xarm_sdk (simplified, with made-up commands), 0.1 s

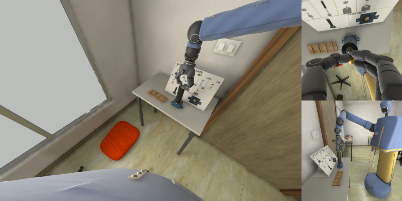R 761 -29 233, -1 0 -100, -57 -82 1, 6, tips 0 -16 158, 15 8 159, -15 16 160. Base. Camera 133 20 722, 64 20 -74, 30 -95 0
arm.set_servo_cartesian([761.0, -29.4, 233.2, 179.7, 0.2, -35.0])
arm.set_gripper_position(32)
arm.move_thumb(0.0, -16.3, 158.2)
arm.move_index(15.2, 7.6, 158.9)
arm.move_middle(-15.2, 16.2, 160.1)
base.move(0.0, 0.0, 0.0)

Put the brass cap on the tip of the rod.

arm.set_servo_cartesian([766.3, -31.4, 232.9, 179.7, 0.2, -35.0])
arm.set_gripper_position(0)
arm.move_thumb(0.0, -14.0, 157.2)
arm.move_index(15.2, 7.9, 158.9)
arm.move_middle(-15.2, 11.3, 158.2)
